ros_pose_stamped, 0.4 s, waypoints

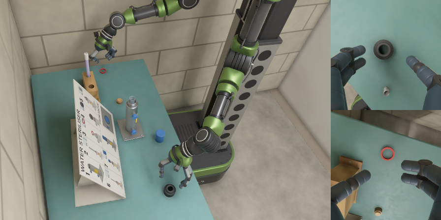R 559 -196 82, 7 -2 -100, -89 -45 -5, 45, tips 0 -32 130, 12 30 130, -12 30 131. L 384 509 81, 23 32 -92, 80 -60 0, 68, tips 0 44 146, 12 -41 147, -12 -42 147. Camera 675 982 1174, -25 -58 -78, -96 25 12
right_pose: {position: {x: 0.5589, y: -0.1962, z: 0.0818}, orientation: {x: -0.849, y: 0.527, z: -0.034, w: 0.009}}
right_gripper: {position: 0.0452}
right_thumb: {thumb_x: 0.0000, thumb_y: -0.0318, thumb_z: 0.1298}
right_index: {index_x: 0.0115, index_y: 0.0305, index_z: 0.1305}
right_middle: {middle_x: -0.0115, middle_y: 0.0305, middle_z: 0.1309}
left_pose: {position: {x: 0.3838, y: 0.5091, z: 0.0814}, orientation: {x: -0.876, y: -0.438, z: -0.179, w: 0.091}}
left_gripper: {position: 0.0681}
left_thumb: {thumb_x: 0.0000, thumb_y: 0.0436, thumb_z: 0.1456}
left_index: {index_x: 0.0115, index_y: -0.0415, index_z: 0.1466}
left_middle: {middle_x: -0.0115, middle_y: -0.0418, middle_z: 0.1467}

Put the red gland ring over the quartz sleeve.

right_pose: {position: {x: 0.5614, y: -0.2055, z: 0.0620}, orientation: {x: -0.833, y: 0.553, z: -0.002, w: 0.000}}
right_gripper: {position: 0.0459}
right_thumb: {thumb_x: 0.0000, thumb_y: -0.0318, thumb_z: 0.1297}
right_index: {index_x: 0.0115, index_y: 0.0305, index_z: 0.1310}
right_middle: {middle_x: -0.0115, middle_y: 0.0309, middle_z: 0.1316}
left_pose: {position: {x: 0.3837, y: 0.5091, z: 0.0813}, orientation: {x: -0.876, y: -0.438, z: -0.179, w: 0.091}}
left_gripper: {position: 0.0682}
left_thumb: {thumb_x: 0.0000, thumb_y: 0.0434, thumb_z: 0.1456}
left_index: {index_x: 0.0115, index_y: -0.0418, index_z: 0.1466}
left_middle: {middle_x: -0.0115, middle_y: -0.0415, middle_z: 0.1464}
